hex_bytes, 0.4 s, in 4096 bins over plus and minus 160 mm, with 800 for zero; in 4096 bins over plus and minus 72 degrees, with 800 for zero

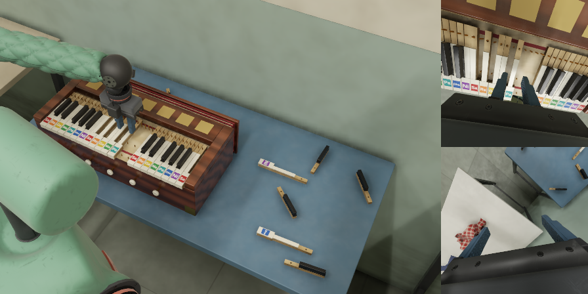R 555 805 615, 0 100 0, -40 0 92, 110. L -263 1066 988, 0 100 0, 89 0 -46, 30. Camera 1243, 1 76 65, 100 -1 0

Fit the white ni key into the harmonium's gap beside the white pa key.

7F980480580080080000098DB9B7E580180064EBA8
